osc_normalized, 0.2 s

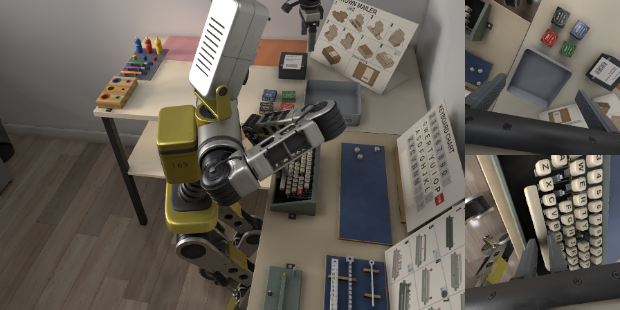R 239 19 45, 39 -11 -91, 88 -25 41, 17. L 387 392 316, 0 0 -100, 0 100 0, 110. Base. Camera 73 -932 1051, 1 73 -69, 99 -7 -7

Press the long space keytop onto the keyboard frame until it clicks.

[-0.012, 0.005, 0.021, 0.000, 0.000, 0.000, 0.48, 0.000, 0.000, 0.000, 0.000, 0.000, 0.000, -1.00, 0.000, 0.000, 0.000]
